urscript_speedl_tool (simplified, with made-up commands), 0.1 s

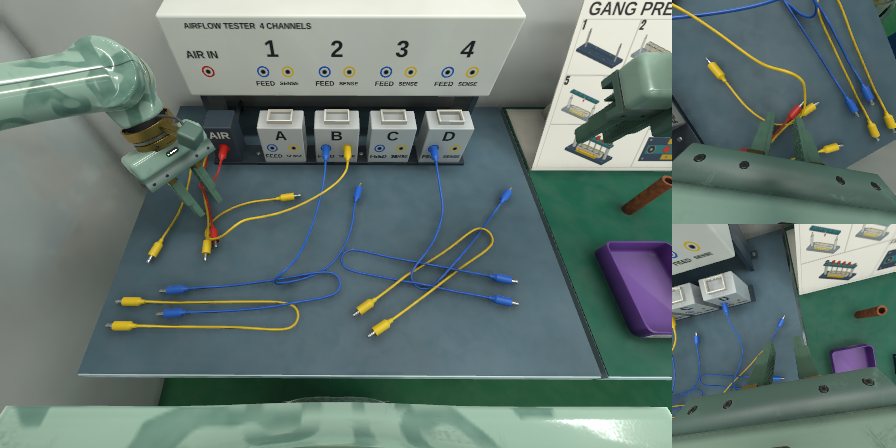R 345 295 317, 0 94 35, 100 0 -1, 26. L -217 436 304, 26 94 -23, -65 0 -76, 26. Base. Head 0 59. Camera 507, 0 86 51, 100 0 0

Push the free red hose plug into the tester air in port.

right: speedl(in_tool([0.000, 0.000, 0.000, 0.00, 0.00, 0.00]), a=5)
right: rq_move(194)
left: speedl(in_tool([0.013, 0.022, 0.022, -0.24, 0.00, 0.65]), a=5)
left: rq_move(195)
set_base([0.000, 0.000, 0.00])
set_head([0.00, 0.00])
